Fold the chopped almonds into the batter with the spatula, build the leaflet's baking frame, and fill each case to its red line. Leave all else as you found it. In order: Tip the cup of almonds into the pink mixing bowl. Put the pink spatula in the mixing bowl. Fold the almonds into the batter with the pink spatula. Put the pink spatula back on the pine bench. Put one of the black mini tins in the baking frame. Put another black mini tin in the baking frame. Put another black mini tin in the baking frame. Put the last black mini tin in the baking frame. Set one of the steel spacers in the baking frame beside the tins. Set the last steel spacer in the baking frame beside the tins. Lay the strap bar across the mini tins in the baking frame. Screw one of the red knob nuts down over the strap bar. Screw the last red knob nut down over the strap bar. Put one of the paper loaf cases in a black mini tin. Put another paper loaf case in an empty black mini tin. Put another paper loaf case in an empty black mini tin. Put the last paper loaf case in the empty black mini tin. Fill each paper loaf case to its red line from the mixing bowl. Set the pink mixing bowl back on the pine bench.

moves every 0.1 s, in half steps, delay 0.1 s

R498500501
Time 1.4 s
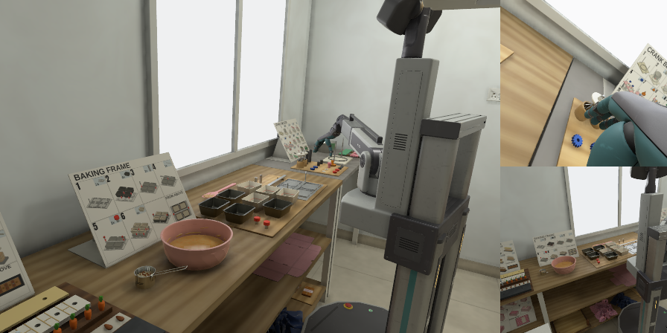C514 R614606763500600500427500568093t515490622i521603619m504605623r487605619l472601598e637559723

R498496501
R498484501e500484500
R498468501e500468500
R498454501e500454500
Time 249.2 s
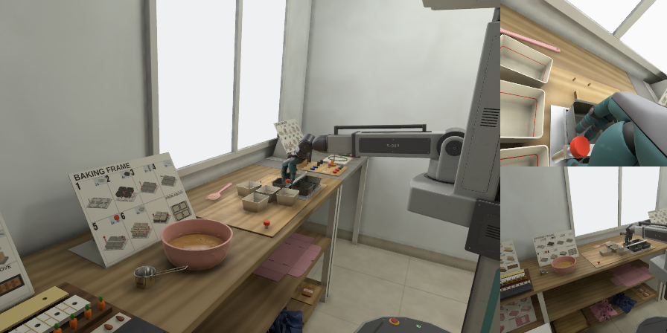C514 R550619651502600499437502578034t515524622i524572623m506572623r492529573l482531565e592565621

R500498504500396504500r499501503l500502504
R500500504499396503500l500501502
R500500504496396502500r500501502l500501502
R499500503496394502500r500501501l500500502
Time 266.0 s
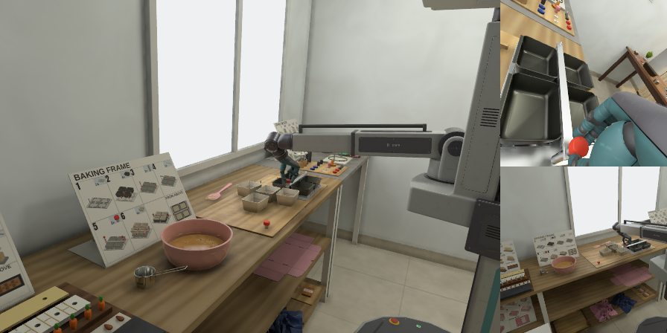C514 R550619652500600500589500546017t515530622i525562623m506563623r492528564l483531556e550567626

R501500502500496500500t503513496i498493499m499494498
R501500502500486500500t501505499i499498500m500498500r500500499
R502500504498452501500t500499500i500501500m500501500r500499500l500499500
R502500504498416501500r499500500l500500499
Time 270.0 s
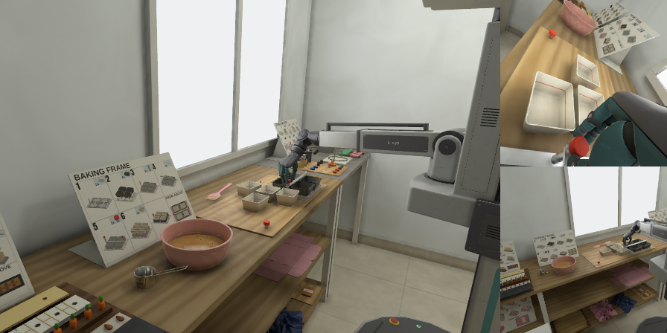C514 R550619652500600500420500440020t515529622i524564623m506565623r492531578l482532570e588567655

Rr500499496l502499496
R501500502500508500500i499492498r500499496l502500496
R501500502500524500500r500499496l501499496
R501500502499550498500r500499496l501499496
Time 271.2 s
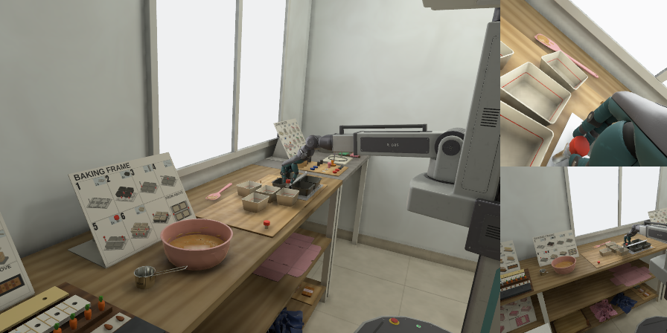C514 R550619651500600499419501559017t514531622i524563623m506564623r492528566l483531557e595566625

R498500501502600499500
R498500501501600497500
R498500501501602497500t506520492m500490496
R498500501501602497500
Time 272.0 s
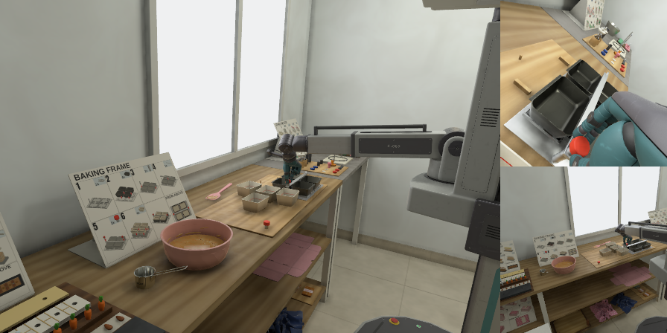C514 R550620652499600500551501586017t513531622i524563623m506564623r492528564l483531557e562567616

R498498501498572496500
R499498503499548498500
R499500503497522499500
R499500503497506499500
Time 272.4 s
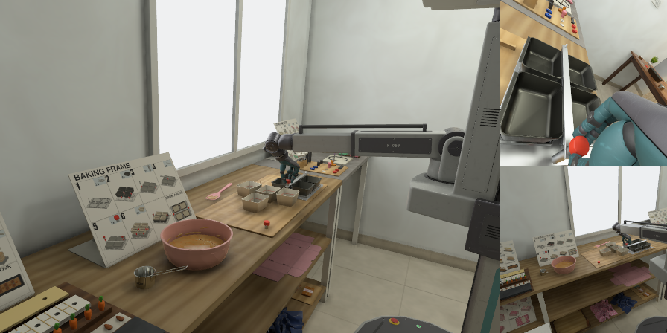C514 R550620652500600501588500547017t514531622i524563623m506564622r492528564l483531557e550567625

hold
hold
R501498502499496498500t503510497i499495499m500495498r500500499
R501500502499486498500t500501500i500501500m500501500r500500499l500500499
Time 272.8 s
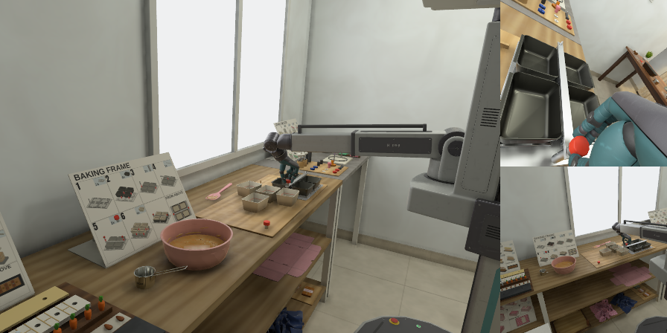C514 R550620652500600500589500546017t515531622i524563623m506563622r492528564l483531557e549567625

R499500503498452501500t500499500r499500500l499500500
R499500503498416501500m500501500r499500500l500500501
R503500501500398500500t500499500i500501500r500500501l500500501
R502500499501396502500m500501500r501500500l501500500
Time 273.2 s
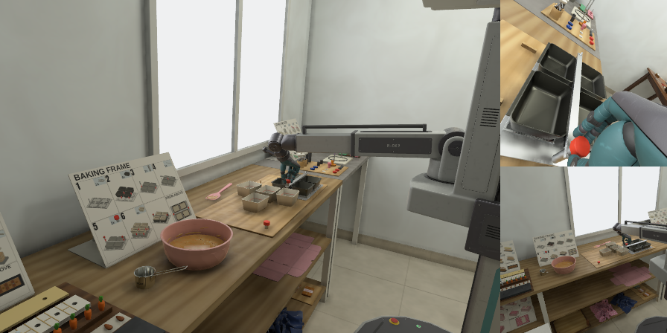C514 R549620652500600499569501573021t515529622i525564623m506566623r492528564l482531556e556567620

R500498500501396502500t500496500i500505500m500505500l501500501
R501498502501394502500t500495500i499507500m500508500r500500504l500500506
R503500503499394503500i499505500m500506500r499502509l500499507
R503502503499396503500m500502500l500501507
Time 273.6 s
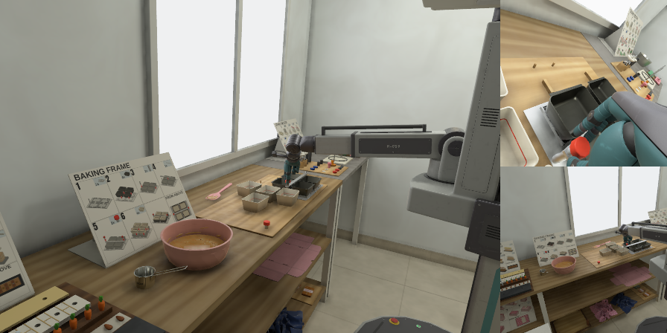C514 R549619652501600499489501599031t515525622i524570624m506572623r493528567l483531560e580566615

R503500503501396502500m500499500r499501505l500501503
R502500504501396502500m500498500r500501503l500501502
R502500504499396503500r500501503l500501503
R502500504499396503500r500501504l500501506
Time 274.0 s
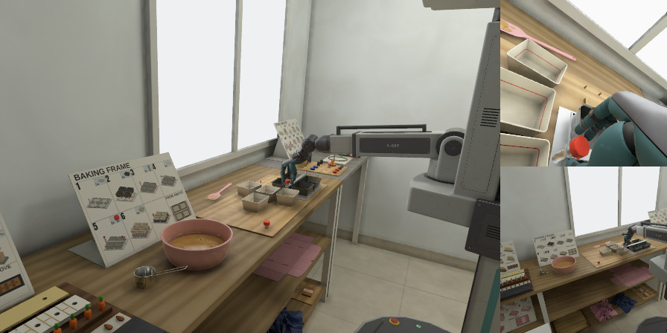C514 R550620651502600500423501564033t515524622i524571623m506571623r492530575l482531565e594566625

R502500504499396503500
R500500504497396503500
R499500503496394502500
R499498503496398502500
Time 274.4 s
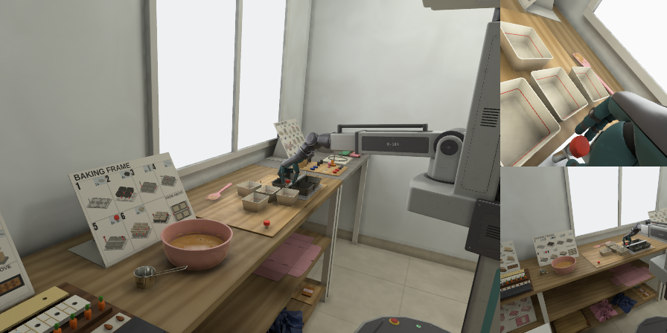C514 R550620652501600501400501503033t515524622i524571623m506571623r492531578l482532570e596566639

R499498503496416502500
R499500503498438501500
R501500502498464501500
hold
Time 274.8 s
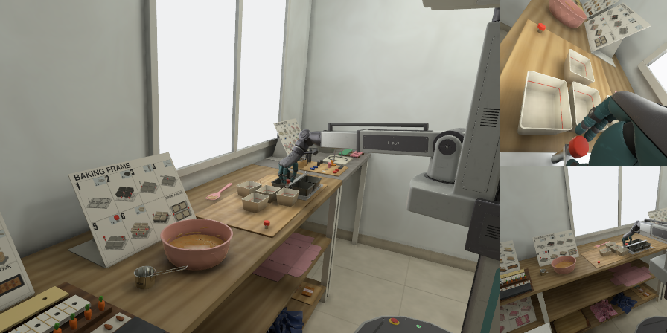C514 R550619652500600500417500445033t515524622i524571623m506571623r492531578l482532570e589567653

R501500502497498499500
hold
Rt500503500i500495500m500498500
Rt500506500i500492500m500495500
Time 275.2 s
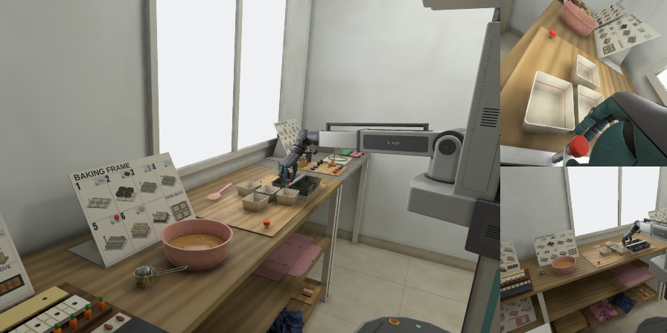C514 R550619652500600499420500440033t515524622i524571623m506571623r492531578l482532570e588567655

Ri500491499m500495500
Rt500506500i500492499m500495500
Rt500505500i500498500m500495500
Rt500500499m500495500
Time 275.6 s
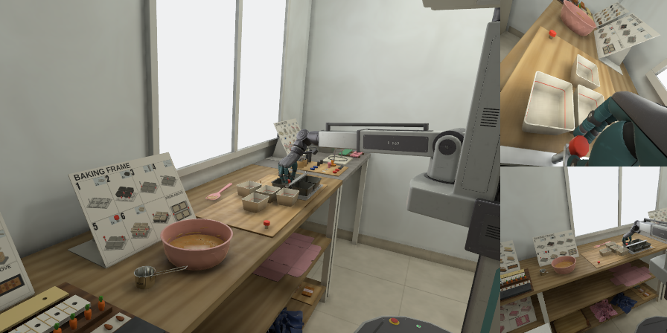C514 R550619652500600499420500440021t515529622i524564623m506566623r492531578l482532570e588567655

Rt500503499i499497500m500499500
Rt501513495i499492498m500495497r500500497l500500499
Rt503524491i498487497m499490495r500499496l501499497
Rt504530487i497483495m499486493r500499496l501499496
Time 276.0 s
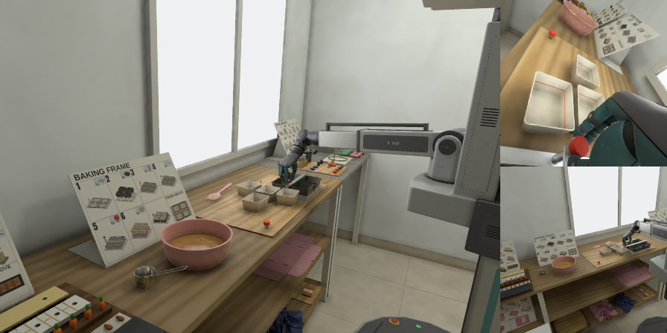C514 R550619652500600499420500440020t515530622i524564623m506564623r492531578l482532570e588567655

R501498502500502500500t504528488r500499496l502499496
R500498500500516500500r500499496l501499496
R500500500500536500500r500499496l501500496
R500500500500558500500m500488495r500499496l501499496
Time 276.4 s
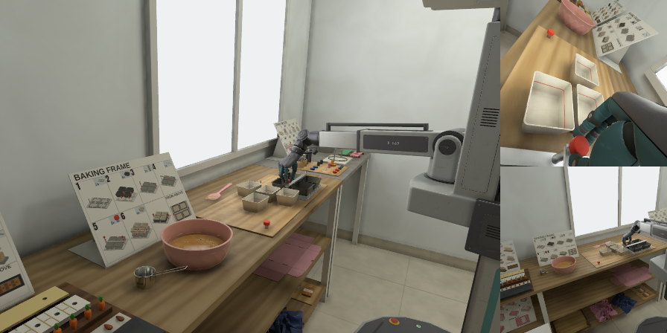C514 R550620652500600499417500444017t514531622i524563623m506563622r492530574l483531564e589567654

R501500502502576499500r500499496l501500496
R501500502502586499500r500499496
R500500500500588500500r500499496l500500498
R500500500500586500500r500499496l500500498
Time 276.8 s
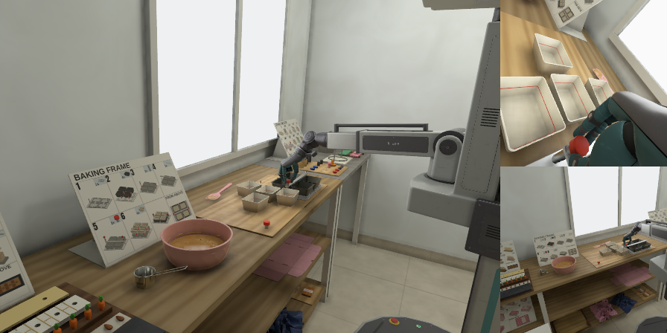C514 R550620652501600499400501500017t514531622i524563623m506563622r492529569l484530559e596566638

R500500500502586499500
R500500500502584499500
R500500500503580501500r500500497
R500498500502570499500
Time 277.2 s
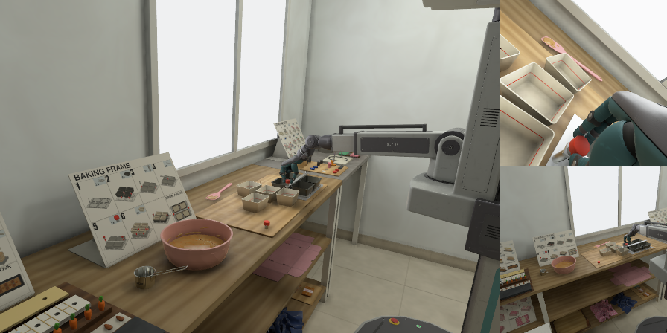C514 R550620652500600499415501553017t514531622i524563623m506563622r492528566l484530557e595566627

R498498501502560499500
R498500501502556499500
R501500502500554500500
R501500502499552498500
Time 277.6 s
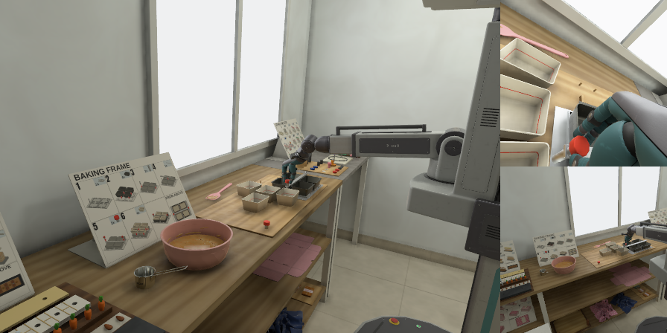C514 R550620651499600500452500588017t513532622i524563623m506563622r492528565l483530557e587566616

R499498503499552498500
R498498501501552497500
R500500500501552497500
R501500502499552498500
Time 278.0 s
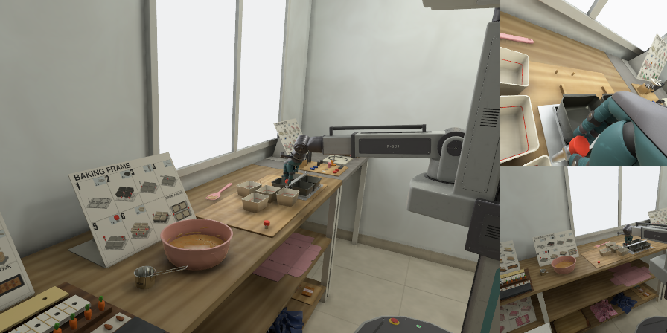C514 R550620651500600500489500599017t513532622i524563623m506564622r492528565l483530557e578566613

R501500502499552498500
R500500500499552498500
R501500502500552500500
R501500502500552500500
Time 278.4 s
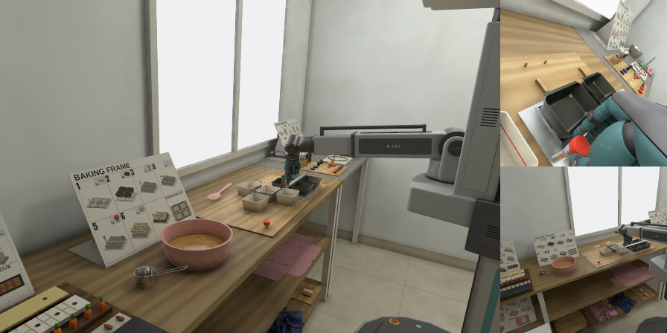C514 R550620651500600500523500597017t514532622i524564623m506563622r492528565l483530557e570566614

R499498503499552498500
R499498503499552498500
R499500503499552498500t506527488i497483495m499487494r500501498l500501500
R501500502497552499500
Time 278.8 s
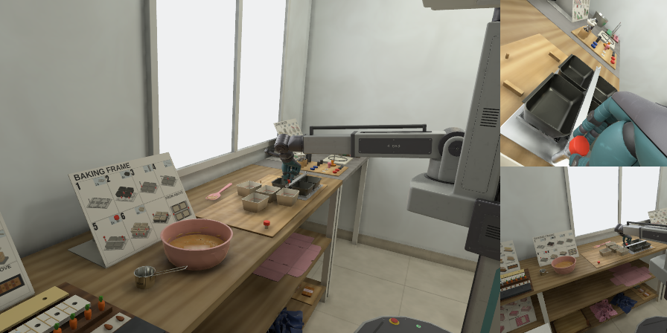C514 R550620651500600500562500579017t514532622i524563623m506563622r492528565l483530557e557567618

R501500502498552501500
R501500502500548500500
R499498503499540498500
R499498503499522498500
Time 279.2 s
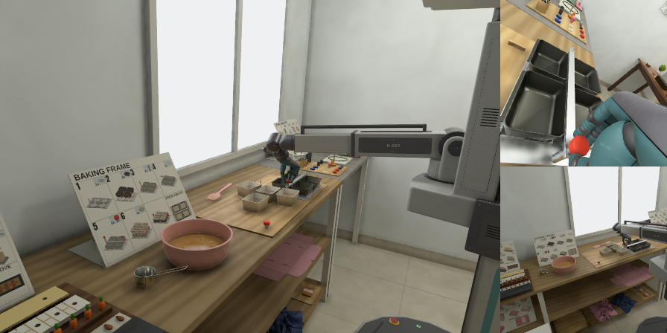C514 R550620651500600500586500551017t514532622i524564623m505562622r492529564l483531556e549567625

R501500502500508500500
hold
Ri497482495m501489496
Rt504521492i498486497m500492497
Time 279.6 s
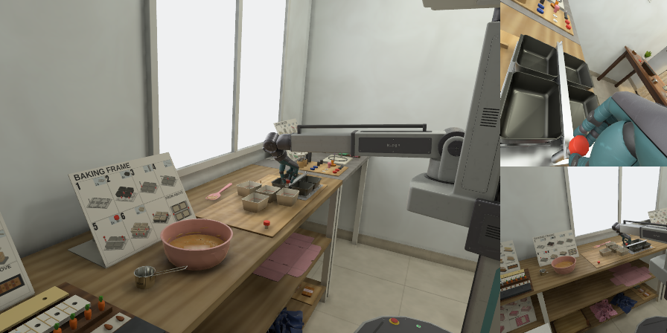C514 R549620651500600500589500545017t514532622i524564623m505562622r492529564l483531556e549567625

R501500502498496501500t501507498i499495499m500497499
R501500502498484501500t499500500i500501500m499500500r500499500
R501500502500450500500t500499500m500501500r500500501
R501500502500416500500i500501500r500500499
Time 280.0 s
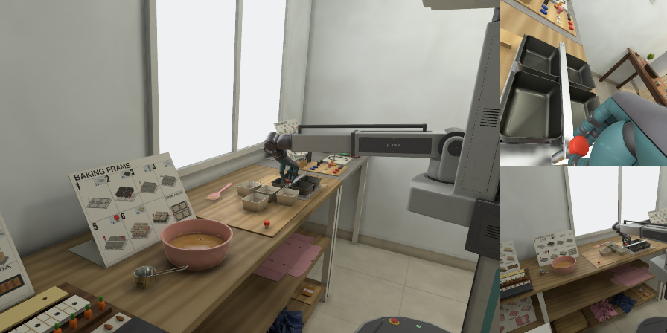C514 R550620652500600499587500550019t515530622i524564623m505563622r492528564l483531556e550567625

R501500502500400500500t500500499i500501500m500501500r500500499
R501500502501396502500t500498499i500504499m500503499r500500499
R501500502501394502500t500493499i500507499m500508499r500500503l500499504
R501498502501394502500i500505500m501508500r499501506l499500505
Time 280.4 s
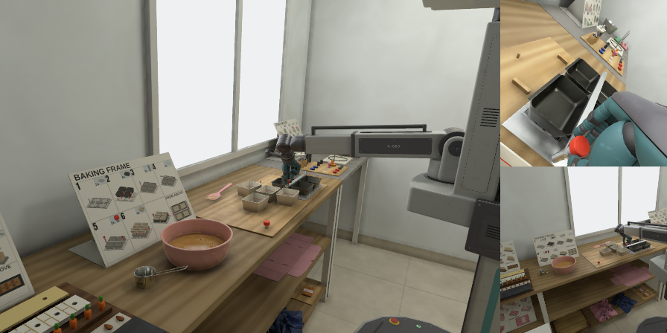C514 R549620652501600499537501593023t515529622i524566623m505565622r493528564l483531556e565567615

R501498502499396503500t500496500m501505501l499500506
R501500502499396503500t500500501m501500501r499502508l500501509
R503500503499394503500
R503500503500396504500r500502506l500501505
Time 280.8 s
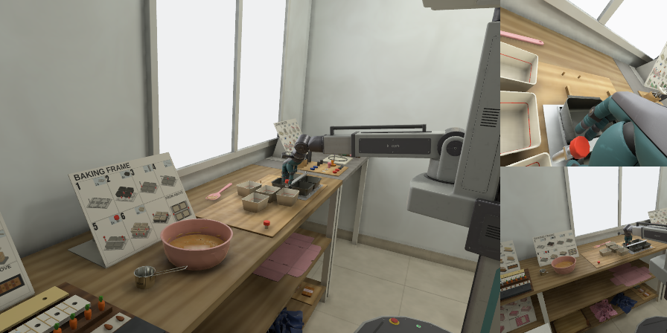C514 R549620651502600499453502588034t514523622i524571623m506572623r492530573l482531565e588566619

R502500504500396504500
R500500504499396503500l500501502
R500498504499396503500r500500501l500501503
R500498504499394503500
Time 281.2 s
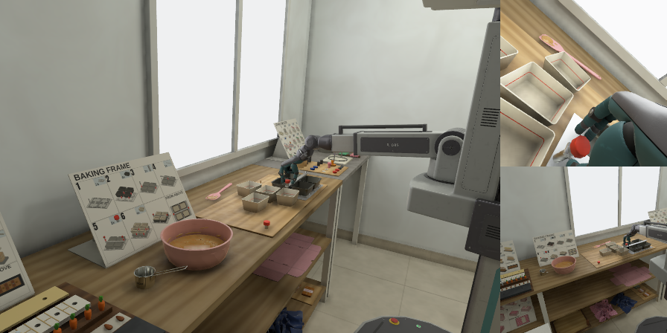C514 R550620651502600500408502540033t514524622i524571623m506571623r492531577l482532568e596566629

R500500504497394503500
R499500503496398502500l500500501
R499500503498416501500
R500500504498438501500
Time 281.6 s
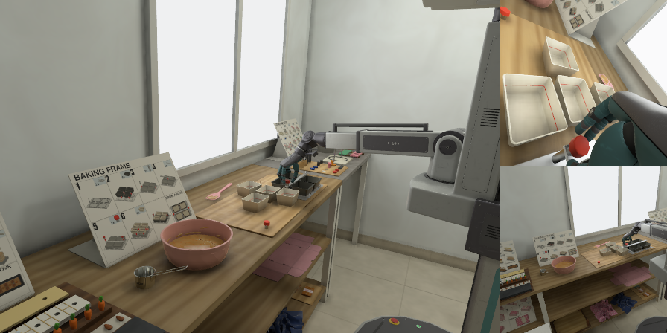C514 R550620652500600500409500458033t514524622i524571623m506571623r492531578l482532570e590567651

R499500503498466501500
R499500503497488499500
R500498500497498499500
hold
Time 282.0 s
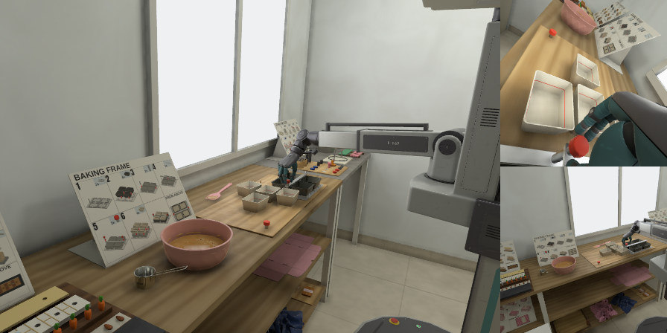C514 R550620652500600500420500440033t514524622i524571623m506571623r492531578l482532570e587567655

R501500502
hold
Rt501504500i500494500m500497500
Rt501506500i500492500m500495500
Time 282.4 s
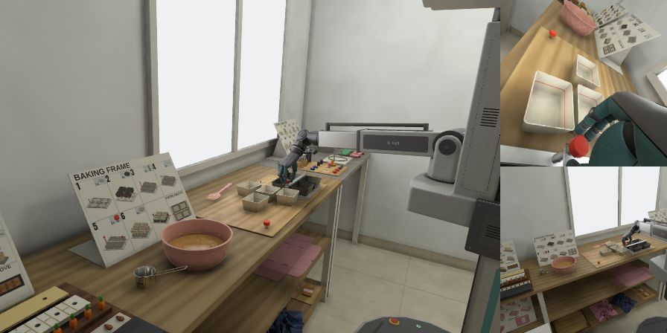C514 R550620652500600499420500440032t514524622i524571623m506571623r492531578l482532570e587567655

Ri500491499
Rt500505500i500492499m500495500
Rt500505500i499498500m500495500
Rt500500499
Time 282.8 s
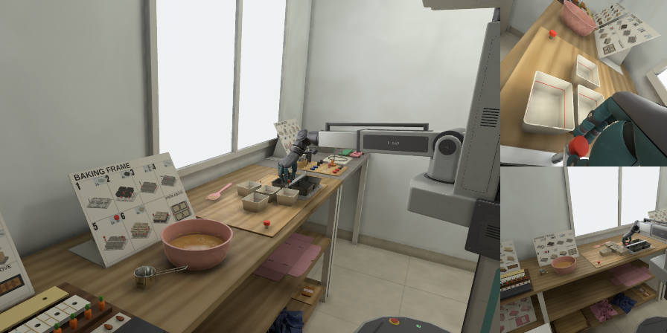C514 R550620652500600499420500440021t515529623i525564623m506565623r492531578l482532570e587567655

Rt500506498i499496499m500498499
Rt501516494i499490498m500494497r500499497l501499498
Rt502522492i498487497m500491496r500499496l501499496
Rm500491496r500499496l502499496
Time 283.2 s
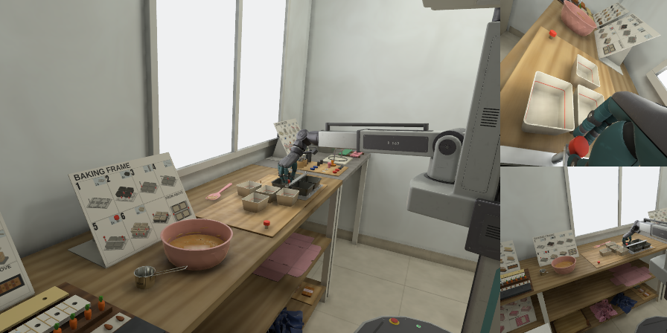C514 R550620652500600499420500440018t515531622i525564623m506564623r492531577l482532569e587567655

R501500502500506500500r500499496l502499496
R501500502500520500500r500499496l502500496
R501500502500536500500r500499496l501499496
R499500503500548500500r500499496l501499496
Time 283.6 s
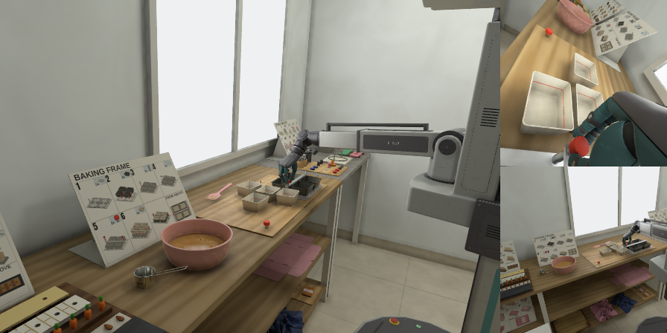C514 R550620652500600499415500448017t514531622i524563623m506564622r492530573l484531564e590567652

R499500503500556500500r500499496l500499496
R501500502502558499500
R501500502502558499500t506520492r500499496
R502500504500558500500t507522492m499489496r500499496l500501499
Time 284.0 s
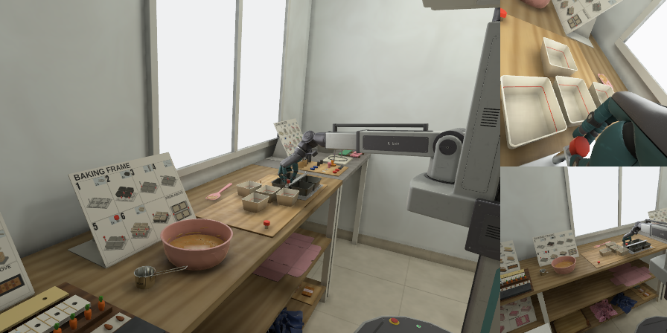C514 R550620652500600499402500481017t512531622i524562623m506564622r492529569l484530559e594567645

R502500504500550500500t507520492m499490496r500500496l500501499
R501500502500482500500l500501499
Rt507520492r500500497
hold
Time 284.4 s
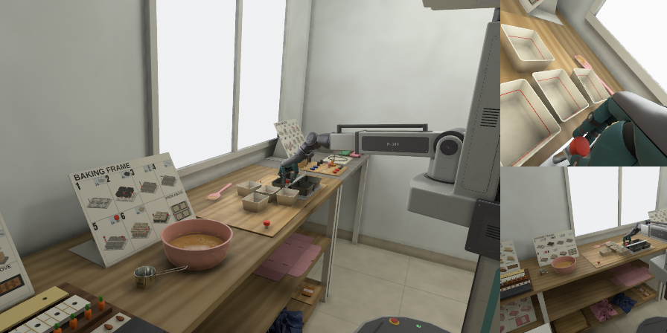C514 R550620652500600499400500496017t515531622i524563623m506563622r492528566l483531557e595566641

Rm500493497r500501498
hold
R500500500500504500500
R500500500500512500500
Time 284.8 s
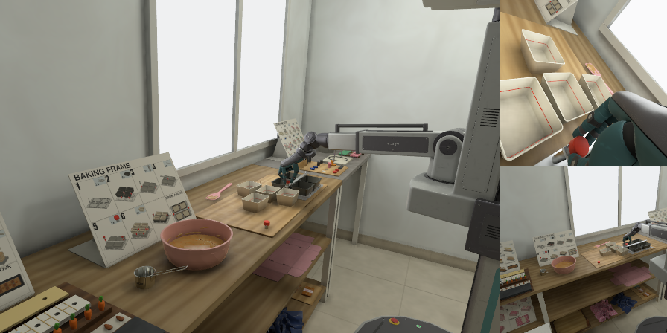C514 R550620652500600499400500495017t515531622i524563623m506563622r492529565l483531557e595566641

R501500502500518500500
R501500502500522500500t505522492i498488497m500491497r499500498
R501500502500524500500t506524490i497487496m500490496
R501500502500526500500t507527489i497485496m500488495
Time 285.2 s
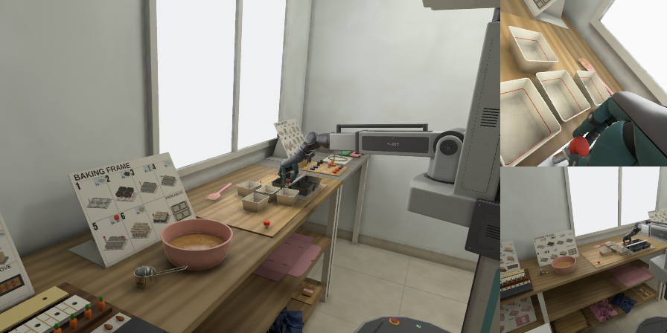C514 R550620652500600499400500509017t513531622i525562623m506563622r492529564l483531557e596566637

R499500503500526500500t508528487i497484495m500487494l501500500
R499500503502526499500
R501500502502524499500
R501500502500524500500
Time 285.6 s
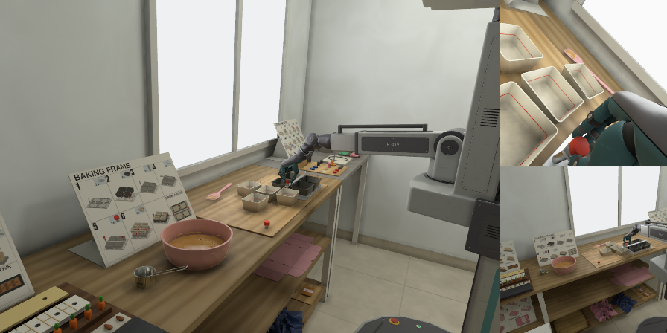C514 R550620652500600499404500527016t512531622i525562623m507563622r492529564l483531556e596566632

R499500503500520500500t510528488m498486494
hold
hold
R500500500500508500500t511528487m500488495
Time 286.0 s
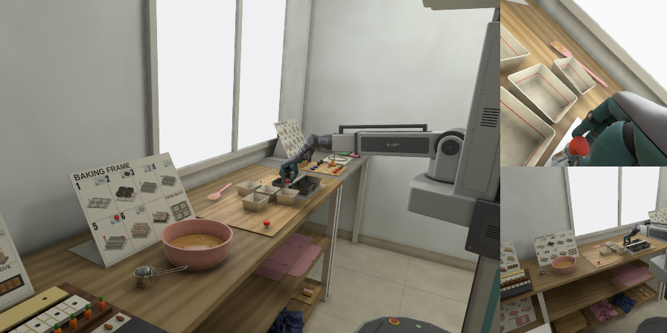C514 R550620652500600500407500537015t512532622i526562623m505562622r492529564l483531556e596566630

R500500500500516500500
R499500503500520500500
R499500503500518500500
Rt512528487i495484495m501489495
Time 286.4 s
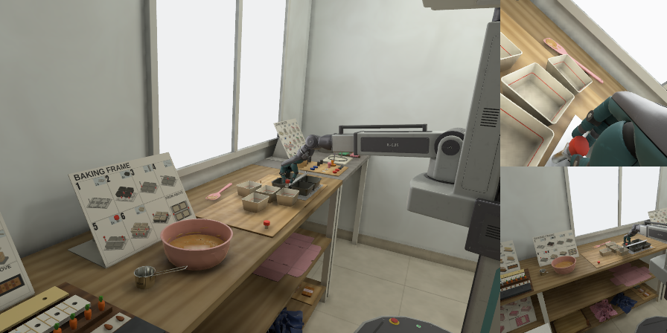C514 R550620652500600500412500547015t512532622i526562623m505562622r492529564l483531556e596566628

R498500501500504500500
hold
R500500500
Rt510522491i497487496m500491496r500500499l500500501
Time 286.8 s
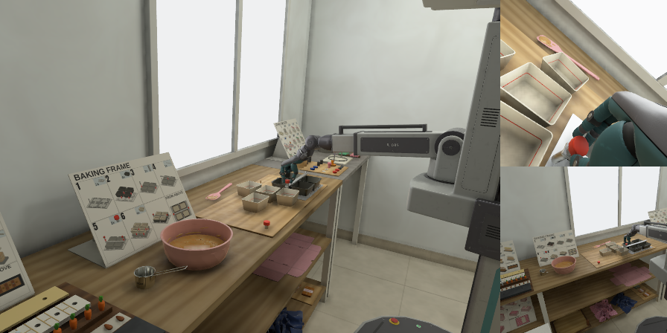C514 R550620652500600500413500549016t513531622i524563623m506562622r492529564l483531556e595566627

Rt503508498i499495499m500497499l500500501
Rt500499500i501500500m500501500r499500500l501500500
Ri500501500r499500500l501500500
Rt500499500m500501500r500500499
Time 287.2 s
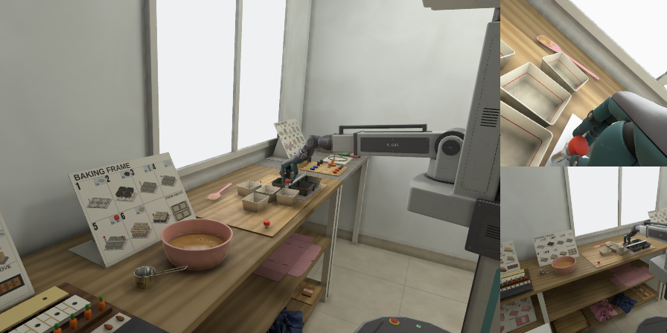C514 R550620652500600500413500549019t512530622i525564623m506564622r492529564l483531556e595566627

Ri499501500r500500499
Rt501498500i500503500m500502500
Rt502493500i500507500m500507500r500500503l500500504
Rt503494500i499506500m500508500r500499505l500500509
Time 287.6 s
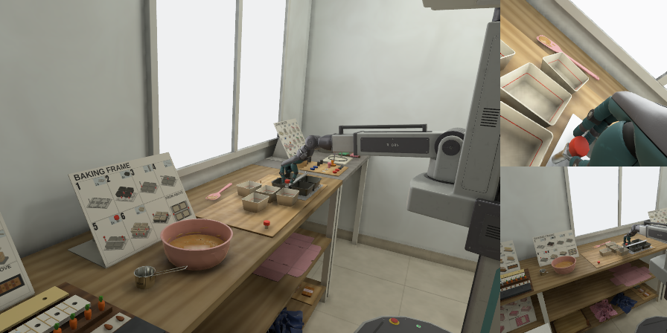C514 R550620652500600500413500549023t512528622i525566623m506566623r492528564l483531556e595566627

Rt502497500i499503500m500505500r500501509l500500506
Rt501501500i499500500m500501500r500501506l500501509
Ri500499500m500498500r500501504
Rr500501503l500501506
